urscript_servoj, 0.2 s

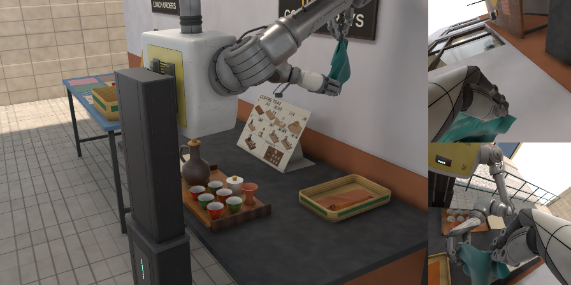R joints 117 36 -121 51 -7 94 73, 645 -37 624, 1 0 -100, -65 76 -1, 0, tips 17 40 136, 27 53 135, 8 54 136, -11 47 60. L joints 46 31 -38 119 -151 54 133, 614 -57 432, 93 -11 -34, 12 99 0, 0, tips 17 -44 135, 25 -54 136, 7 -53 137, -11 -51 131. Torso joints 913. Base. Camera -575 -1086 828, 50 79 -36, 83 -55 -4
servoj([2.0435, 0.6290, -2.1043, 0.8890, -0.1176, 1.6339, 1.2782]) # right
rq_move(255) # right
set_thumb([0.017, 0.040, 0.136]) # right
set_index([0.027, 0.053, 0.135]) # right
set_middle([0.008, 0.054, 0.136]) # right
set_ring([-0.011, 0.047, 0.060]) # right
servoj([0.7946, 0.5323, -0.6633, 2.0691, -2.6416, 0.9364, 2.3133]) # left
rq_move(255) # left
set_thumb([0.017, -0.044, 0.135]) # left
set_index([0.025, -0.054, 0.136]) # left
set_middle([0.007, -0.053, 0.137]) # left
set_ring([-0.011, -0.051, 0.131]) # left
set_torso([0.913])
set_base([0.000, 0.000, 0.0000])

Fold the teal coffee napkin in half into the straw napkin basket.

set_thumb([0.019, 0.060, 0.129]) # right
set_index([0.023, 0.044, 0.132]) # right
set_middle([0.006, 0.045, 0.131]) # right
set_thumb([0.020, -0.064, 0.128]) # left
set_index([0.022, -0.042, 0.131]) # left
set_middle([0.006, -0.046, 0.133]) # left
set_base([0.000, 0.000, -0.0005])
